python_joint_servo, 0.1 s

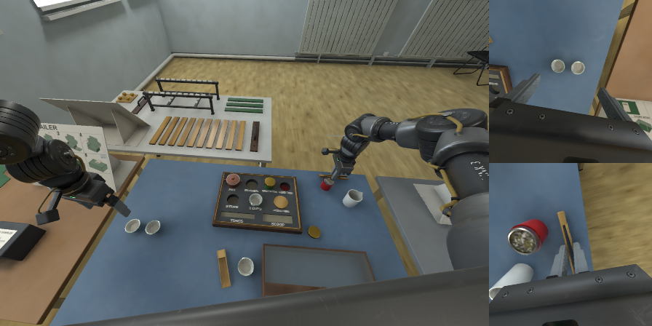R joints 84 41 -124 60 -54 13 -142, 573 -483 26, 0 0 -100, 98 -21 0, 13. L joints 122 53 -131 131 -67 4 144, 400 359 223, 0 0 -100, 31 95 0, 110. Torso joints 800. Base. Camera 128 -9 692, 65 -7 -76, -11 -99 0
right.servo_j([1.464, 0.715, -2.168, 1.052, -0.939, 0.234, -2.487])
right.gripper.move(0.013)
left.servo_j([2.125, 0.927, -2.293, 2.282, -1.162, 0.076, 2.508])
left.gripper.move(0.110)
torso.move(0.800)
base.move(0.000, 0.000, 0.000)

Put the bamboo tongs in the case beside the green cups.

right.servo_j([1.539, 0.751, -2.150, 1.172, -1.001, 0.196, -2.441])
right.gripper.move(0.009)
left.servo_j([2.126, 0.928, -2.293, 2.283, -1.162, 0.076, 2.507])
